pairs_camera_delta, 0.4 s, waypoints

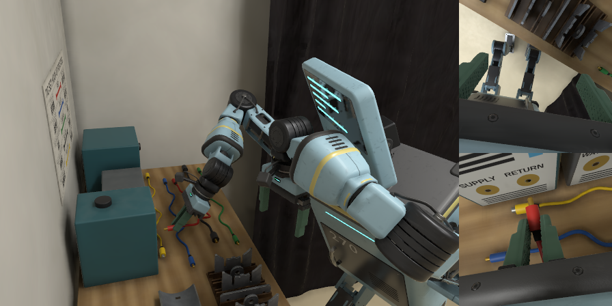R -161 219 1135, -61 78 16, -30 -41 86, 14. L 119 150 863, -4 91 41, -59 -35 73, 110. Base. Camera 1615, 4 -91 -41

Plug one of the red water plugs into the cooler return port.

R: position x=-12 y=+18 z=+3 rotation rx=-0.1 ry=+0.1 rz=+0.0 grip=-14 | L: position x=+0 y=+0 z=+0 | base forward=+0 left=+0 turn_left=+0.0
